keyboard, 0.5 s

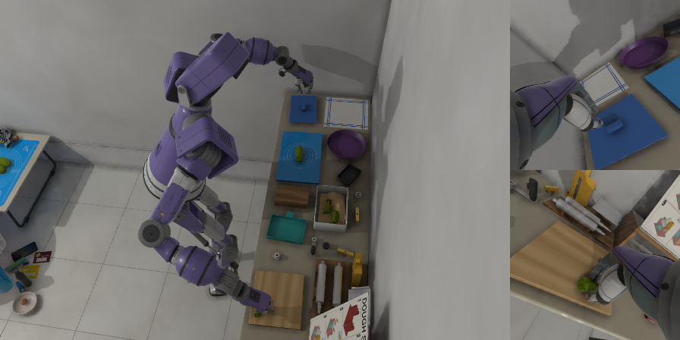R -63 1604 658, 0 100 1, 97 0 -23, 23, tips 15 27 125, 24 66 126, 6 65 125, -10 40 63. L 158 1504 1687, 0 100 0, -100 0 10, 5, tips 15 -33 125, 15 -61 126, 6 -44 74, -10 -40 66. Base. Camera 1631, -4 78 63, 100 5 0

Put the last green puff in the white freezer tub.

R> a1 r12 x5 ring 0 1 -1
